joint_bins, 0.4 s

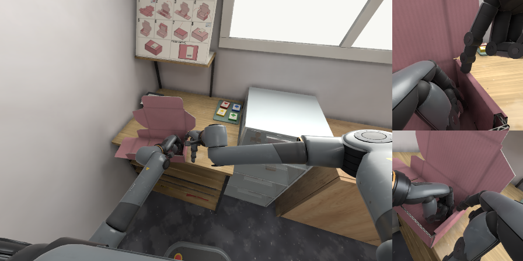R joints 71 41 -93 109 34 -45 91, 512 88 833, -12 24 -96, 93 37 -2, 71, tips 17 -13 122, 29 105 123, 6 44 75, -13 40 67. L joints -5 15 -17 105 22 -36 27, 569 140 763, 28 -52 -81, -96 -10 -26, 0, tips 24 -43 81, 23 -40 121, 6 -44 75, -13 -40 67. Torso joints 622. Base. Camera 122 8 1377, 68 9 -73, 13 -99 0

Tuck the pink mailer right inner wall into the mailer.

133 140 136 146 133 118 131 177 128 128 128 127 121 130 128 128 128 128 128 128 126 127 128 131 126 128 128 0 128 128 128 128 127 129 128 128 128 128 128 128 128 128 128 128
